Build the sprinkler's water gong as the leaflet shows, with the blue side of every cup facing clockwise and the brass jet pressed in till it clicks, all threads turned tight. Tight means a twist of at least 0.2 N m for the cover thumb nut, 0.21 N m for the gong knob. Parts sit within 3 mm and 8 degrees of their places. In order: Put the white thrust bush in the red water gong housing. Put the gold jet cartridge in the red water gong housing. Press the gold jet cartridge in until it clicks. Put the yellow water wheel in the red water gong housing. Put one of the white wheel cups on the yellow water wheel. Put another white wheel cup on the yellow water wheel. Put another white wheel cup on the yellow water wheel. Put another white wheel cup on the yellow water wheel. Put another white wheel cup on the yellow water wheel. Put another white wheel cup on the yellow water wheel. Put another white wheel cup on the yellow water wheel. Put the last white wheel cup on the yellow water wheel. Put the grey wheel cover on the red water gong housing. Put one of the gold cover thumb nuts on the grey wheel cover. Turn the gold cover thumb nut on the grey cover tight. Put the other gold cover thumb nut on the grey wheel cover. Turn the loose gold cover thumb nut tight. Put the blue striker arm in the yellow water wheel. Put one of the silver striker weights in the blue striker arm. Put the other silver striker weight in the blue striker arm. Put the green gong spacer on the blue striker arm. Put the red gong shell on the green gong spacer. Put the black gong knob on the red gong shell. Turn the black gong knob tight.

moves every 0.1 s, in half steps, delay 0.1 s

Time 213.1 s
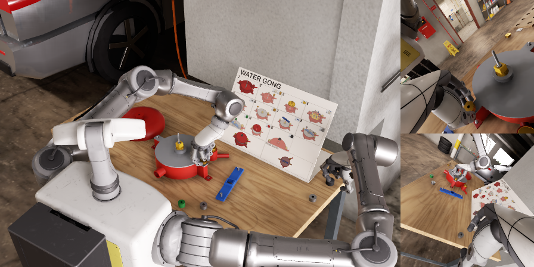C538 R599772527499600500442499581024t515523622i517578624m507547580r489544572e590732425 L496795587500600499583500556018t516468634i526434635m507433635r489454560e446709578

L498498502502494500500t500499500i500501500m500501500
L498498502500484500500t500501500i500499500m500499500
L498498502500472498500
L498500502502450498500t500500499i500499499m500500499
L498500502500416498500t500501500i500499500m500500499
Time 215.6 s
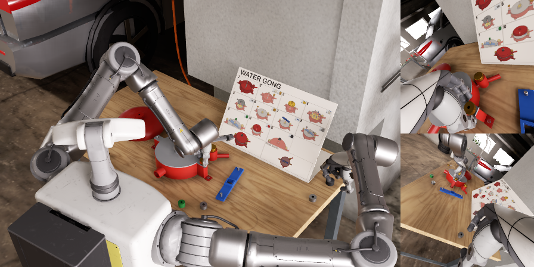C538 R599773527499600500442499581024t515523622i517578624m507547580r489544572e590732425 L496795587501600499535499406037t514476634i526423635m507423635r489457571e434688579

hold
hold
L498496500
L500496500500498500500
Lt500498500i500501500m500501500
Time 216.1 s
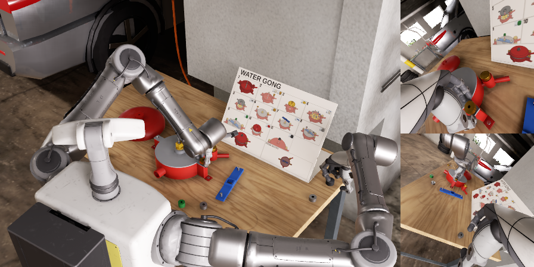C538 R598772527500600500442500581024t515523622i517578624m507547580r489544572e590732425 L496795587500600500547500412037t514476634i526423635m507423635r489457571e439689577

L496500500500500500500t501495500i500504500m500505500
L496500500t501495500
Lt501495500i500504500m500505500
Lt501496500i500504500m500505500
Lt500501500i500504500m500505500
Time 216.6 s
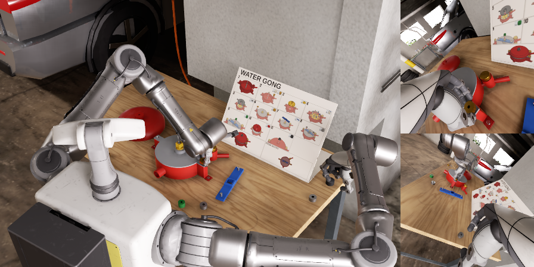C538 R599772527499600500442499581024t515523622i517578624m507547580r489544572e590732425 L496796587500600500547500412026t515470634i526428635m507429635r489457571e439689577

Li500504500m500505500
Li500504500m499500500
Li500504500m500499500
Li500505500
Lt500497500i499501500m500501500
Lt501491498i499503498m500504498r500500499
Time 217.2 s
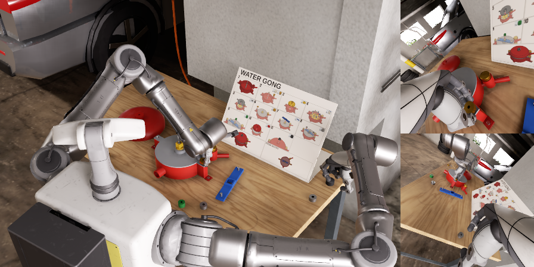C538 R599772527499600500442499581024t515523622i517578624m507547580r489544572e590732425 L496795587500600500547500412023t515472634i526434636m507431635r489457571e439689577

L498498498500506500500t501488497i499504498m500506498r500500497
L496498498500542500500t501489497i499506498
L496498498500586500500t501488497i499507498m500506498r500500497e446486522
L496498498500608500500t501486496i499508498m499507497r500500497
L494498498500614498500t501483495i498509497m499508496r500500497e407500536
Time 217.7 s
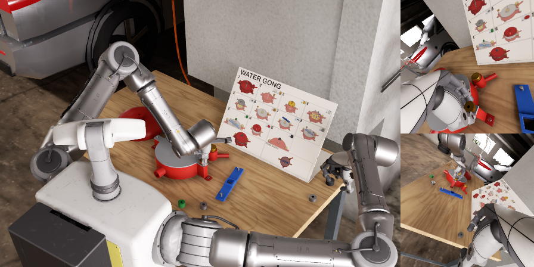C538 R599772527499600500442499581024t515523622i517578624m507547580r489544572e590732425 L496796587499600500506500400019t515469634i526433635m507433635r489456567e433688579

L494498498498614498500t501481494i498510496m499509496r500499497e386522545
L492498497498614500500t501479493i498511496m500510496r500499497
L492498499498614498500t501480494i498512496r500499497
L492498499498614498500t501481494r500499497
L494498501498614498500t501481494
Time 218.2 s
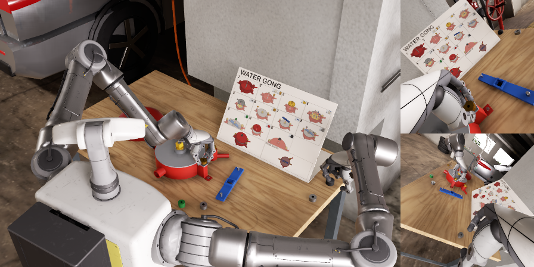C538 R599772527499600500442499581024t515523622i517578624m507547580r489544572e590732425 L496796587499600500416499446018t516467634i526433635m506433635r489455562e407691588

L494498501498614498500t500481494r500499499
L494498503498614498500t500481494r500499499e537486491
L496498504498614500500t500482494e557504495
L498496504498614500500t500481494e558538505
L498496504498614500500t500481494e549576516
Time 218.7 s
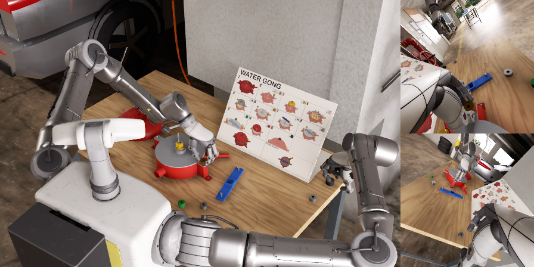C538 R599772527499600500442499581024t515523622i517578624m507547580r489544572e590732425 L496796587501600501413500549018t516467634i526433635m507433635r489454560e408689587

L496498504500614502500t500481494e559592515
L496498506502612502500t500481494
L498498504500612502500t500482494
L500498504500612502500t499483494m500512495
L500498502502614502500t499482494e601544466
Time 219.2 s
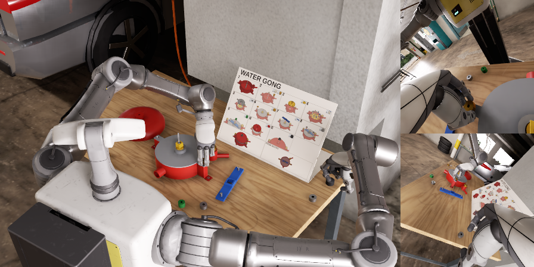C538 R599772527500600500442499581024t515523622i517578624m507547580r489544572e590732425 L496796587501600500500500600018t516466634i526432635m507432635r489454560e425706588

L500498502502614502500t499483494
L498498502502612502500t499482494
L496498500502608502500t499482494
L496498500502570502500t499482494
L496496500502526502500t499481493
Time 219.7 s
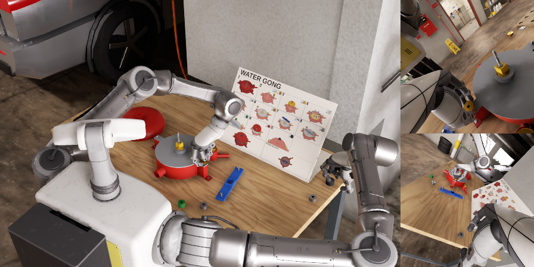C538 R599772527499600500442499581024t515523622i517578624m507547580r489544572e590732425 L496796587501600499585500553018t516467634i526433635m507433635r489454560e445709579

Lt499481493i498511496
Lt499480494m499510496
L498496502t499484495i499508497m499508496
L498496502502496500500t500494499i500503499m500503499
L498498500500492500500t500501500i499500500m501500500
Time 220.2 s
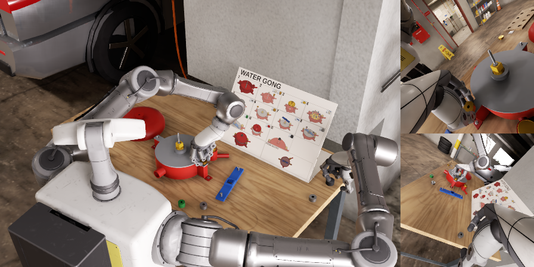C538 R599772527499600500442499581024t515523622i517578624m507547580r489544572e590732425 L496796587500600500587500549018t516468634i526434635m506433635r489454560e447708578

L498498502500480498500i499500500m501500500
L498498502500466498500t500501500i500499500m500499500
L498498502500436498500e476518518
L500498502500406498500t500503500i500497500m500498499
L498498502500392498500t499506500i500492500m500493499r500501503
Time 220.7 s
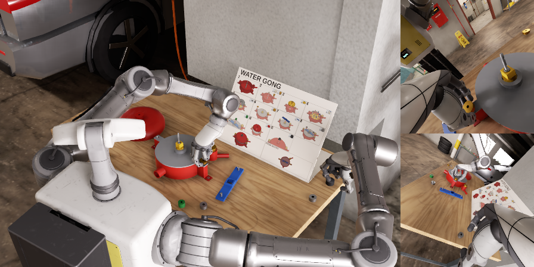C538 R599772527499600500442499581024t515523622i517578624m507547580r489544572e590732425 L496796588500600501563500577024t515470634i526431635m507429636r489454560e443710580

L496498500498390498500t499505500i499491500m500494499r500502506e423500538
L496498500498388498500m500495500r500503507
L496498498498388498500i500498500m500499500r500501506
L494498498498388498500i500501500r500500505
L494496498498390498500m500501500
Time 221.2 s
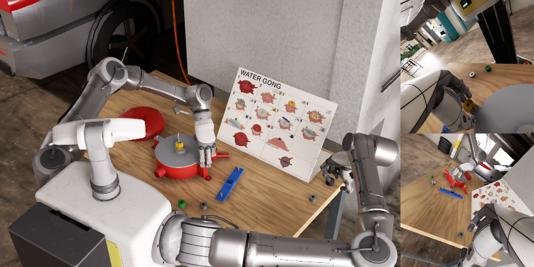C538 R599772527499600500442499581024t515523622i517578624m507547580r489544572e590732425 L496796588499600501467499594037t514475634i525422635m507422635r489456568e421708589

L496496498498390496500i500501500r500500502
L498496498500388496500
L498496498500388498500
L498496496498390498500
L499496494500390496500
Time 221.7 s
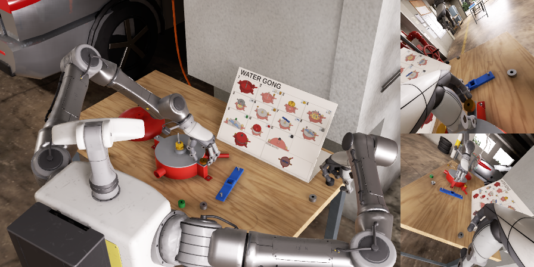C538 R598772527499600500442499581024t515523622i517578624m507547580r489544572e590732425 L495796587499600500402499521036t514476634i525423635m507423635r489456571e402695590

L500496496500388498500e568424460
L500496498500388498500e573450464
L498500500502388500500e564488481
L496500502504388500500e554524499
L492502499502390502500e549550510
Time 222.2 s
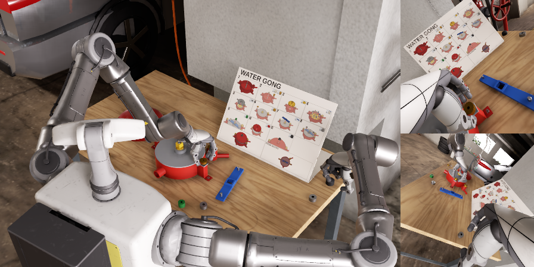C538 R599772527499600500442499581024t515523622i517578624m507547580r489544572e590732425 L496795587501600499432500427036t514476634i525423635m507423635r489456571e415681582

L494502498500390502500e568542498
L496502496500390504500
L498500498502390504500
L498498498502394502500e585514465
L496498498502430502500
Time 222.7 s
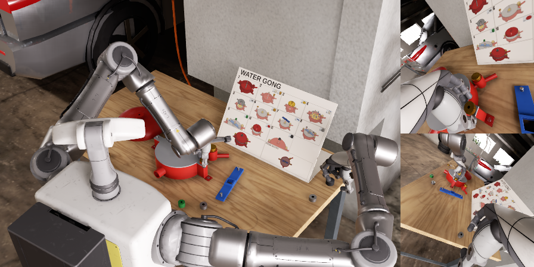C538 R599773527499600500442500581024t515523622i517578624m507547580r489544572e590731425 L496796587501600499527499404036t514476634i525423635m507423635r489456571e432689580

L496498498502472502500
hold
hold
Li500501500m500501500
Lt501496500i500505500m500504500
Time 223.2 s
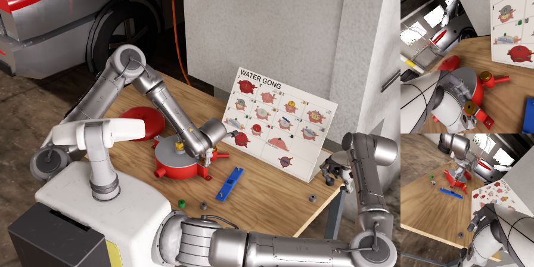C538 R598772527500600500442500581024t515523622i517578624m507547580r489544572e590732425 L496796587500600500547500412036t514476634i525424635m507423635r489456571e439689577

hold
Lt501496500i500505500m500504500
Lt500497500i500505500m500504500
Lt500497500i500505500m500504500
Lt500497500i500505500m500504500
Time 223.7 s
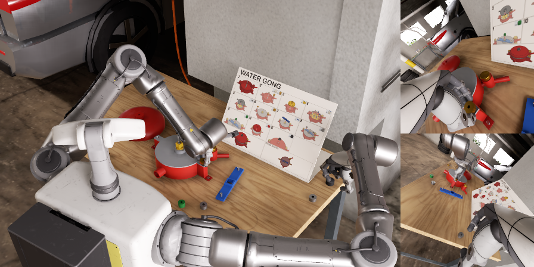C538 R599772527499600500442499581024t515523622i517578624m507547580r489544572e590732425 L496796587500600500547500412025t515471634i525431635m507429635r489456571e439689577

Lt500501500i500501500m500504500
Lm500504500
Lt501493499i499505499m500502499
Lt501485497i499508498m500505498r500500497
Lt501485496m500505497
L496498500500506500500t501485496i499509497m499507497r500500497
L496498500500542500500t501485496r500500497
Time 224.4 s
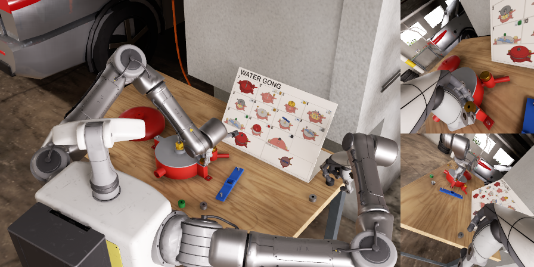C538 R599772527499600500442499581024t515523622i517578624m507547580r489544572e590732425 L496796587500600500547500412020t515469634i526433636m507432635r489456569e439689577

L498498498500586500500t501485496r500500497
L496498498500608500500t501484495r500499497e421494533
L494498498498614498500t501482495i498510497m500507497r500499497e407500536
L492500497498616498500t501480493i498511496m500508496r500499497e384522544
L492500497500614498500t501479493i498512496m500509496r500499497e380536542
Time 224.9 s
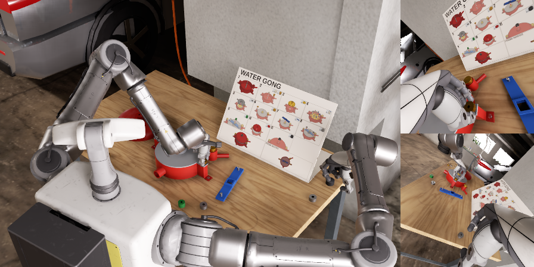C538 R598772527499600500442499581024t515523622i517578624m507547580r489544572e590731425 L496796587499600500475500403019t515468634i526434635m506433635r489455564e424688583

L492498499500614498500t501480493
L494498501498614500500t501481494r500499498
L494500501498614500500t501481494r500499499
L494498501498614498500t501481494
L494498503498614498500t501481494e537486491
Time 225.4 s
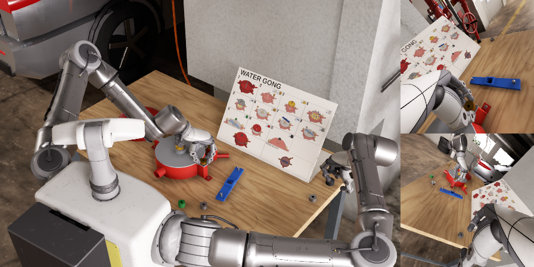C538 R599772527499600500442499581024t515523622i517578624m507547580r489544572e590732425 L496796587499600501403499476018t516467634i527433636m506433635r489454560e402691588

L496498504498614500500t500481494i497513495
L498498504498614500500t500481493e558538505
L498498502498614500500t500481494e547578518
L496498506500614502500t500480494i497512496e557590515
L496498506500614504500t500480494
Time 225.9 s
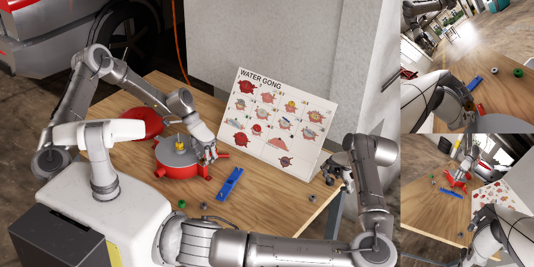C538 R599772527499600500442499581024t515523622i517578624m507547580r489544572e590732425 L496796587501600500432501574018t516468634i526434635m506433635r489454560e412696589

L498498504500612502500t500482494i497514495
L500498502502614502500t500483494i497515495m501511496e599552474
L500498502502614502500t500483494
L498498502502612502500t499483494
L498498500502612502500t499483494
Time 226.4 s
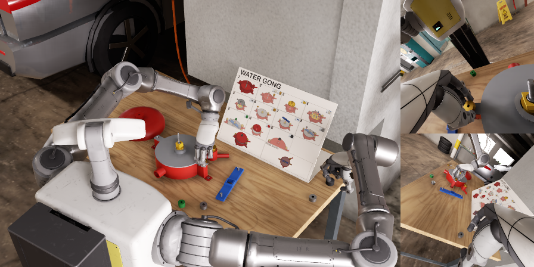C538 R599772527500600500442500581024t515523622i517578624m507547580r489544572e590731425 L496796587501600500532500595018t516466633i526432636m507431635r489454560e435710585

L496498500502608502500t499482494
L496498500502572502500t499481494
L496498500502528502500t500481493i498513495m499509496
Lt500480493
Lt500480494i498512496
